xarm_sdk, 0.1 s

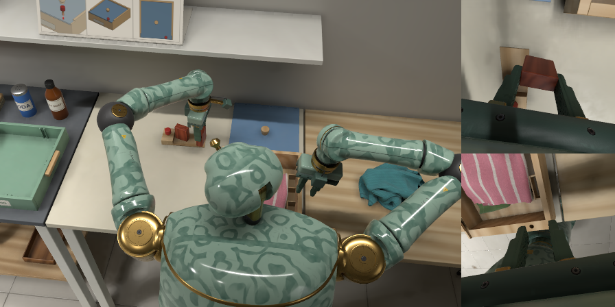R 359 -140 183, 1 21 -98, 0 -98 -21, 30. L 610 195 103, 1 2 -100, -99 13 -1, 45. Base. Camera -399 2 1213, 64 6 -77, 11 -99 2
right.set_servo_cartesian([359.2, -140.1, 183.1, -168.2, -0.5, -0.4])
right.set_gripper_position(230)
left.set_servo_cartesian([610.2, 195.0, 103.5, -179.3, 1.2, -97.3])
left.set_gripper_position(347)
base.move(0.0, 0.0, 0.0)

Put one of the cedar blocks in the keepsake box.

right.set_servo_cartesian([359.3, -140.4, 182.8, -168.3, -0.4, -0.4])
left.set_servo_cartesian([580.9, 178.4, 120.9, -179.8, 1.1, -96.2])
left.set_gripper_position(273)
base.move(0.0, 0.1, 0.0)
